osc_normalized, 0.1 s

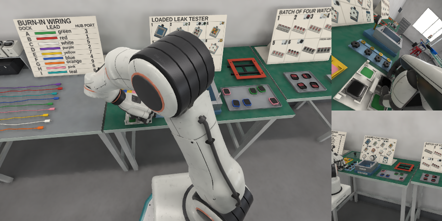R 462 205 8, 0 -2 -100, -3 -100 2, 17, tips 24 39 155, 24 92 156, 9 64 89, -14 60 80, -31 60 72. Base. Head -6 54. Camera 14 150 673, 59 -6 -81, -10 -99 0

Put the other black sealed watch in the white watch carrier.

[0.000, 0.000, 0.000, 0.000, 0.000, 0.000, 0.74, 0.000, -0.016, 0.003, -0.003, 0.016, 0.003, 0.000, 0.000, 0.000, 0.000, 0.000, 0.000, 0.000, 0.000, 0.000, 0.000, 0.000, 0.000, 0.000, 0.000]
